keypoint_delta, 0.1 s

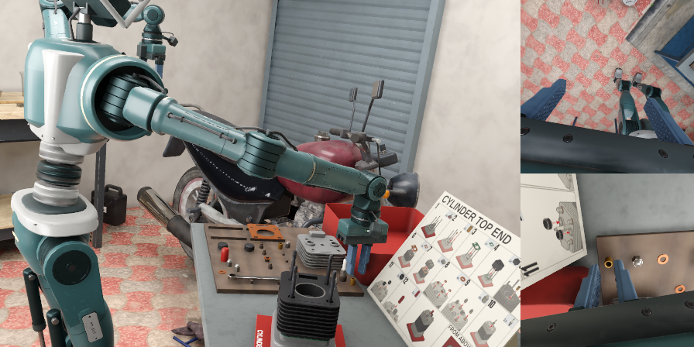R 294 536 1228, 1 100 0, -94 1 -33, 21. L -335 220 1822, 0 100 0, 57 0 -82, 110. Base. Camera 592, 3 26 97, 99 -12 0

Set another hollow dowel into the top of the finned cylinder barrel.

R498516503500500499500500499 L500500500 B500500500
